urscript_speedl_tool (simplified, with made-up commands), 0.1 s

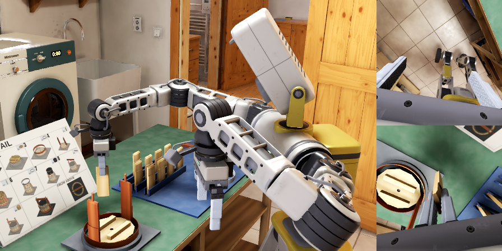R -266 646 1321, 0 100 0, -18 0 98, 9. L 54 487 827, 0 100 0, -19 0 98, 110. Base. Camera 1638, 1 34 94, 100 -2 0

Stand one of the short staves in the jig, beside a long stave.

right: speedl(in_tool([0.108, -0.148, -0.009, -0.01, 0.00, -1.84]), a=5)
right: rq_move(255)
left: speedl(in_tool([0.000, 0.000, 0.000, 0.00, 0.00, 0.00]), a=5)
left: rq_move(0)
set_base([0.000, 0.000, 0.00])
